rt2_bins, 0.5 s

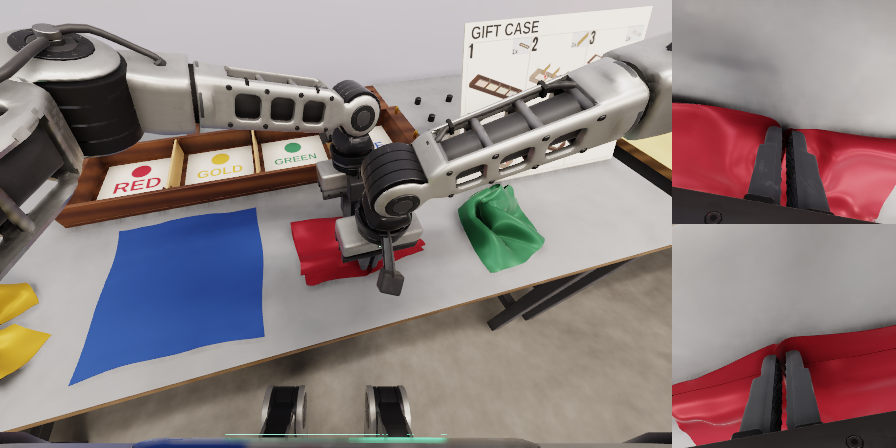R 344 -55 14, 11 3 -99, -26 97 0, 6. L 445 -29 14, -10 -3 -99, 26 -97 0, 6. Base. Head 0 52. Camera 114 0 412, 62 0 -79, 0 -100 0

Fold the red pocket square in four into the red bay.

0 128 128 133 128 129 128 253 128 128 133 127 127 128 253 128 128 128 128 128
